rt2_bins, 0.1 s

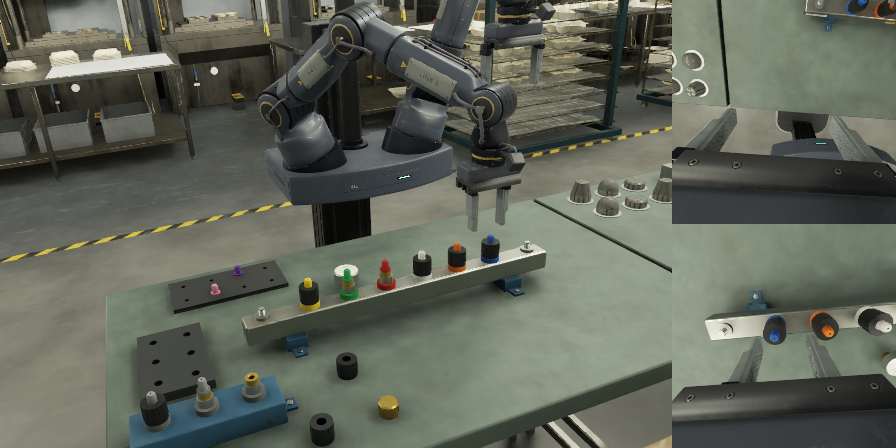R 585 33 973, 0 0 -100, -1 -100 0, 51. L 395 208 1185, 0 0 -100, 0 -100 0, 110. Base. Camera 1429 -552 1437, -86 29 -41, 34 94 -7

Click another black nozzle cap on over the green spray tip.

0 132 111 134 128 128 128 138 128 128 128 128 128 128 0 128 128 128
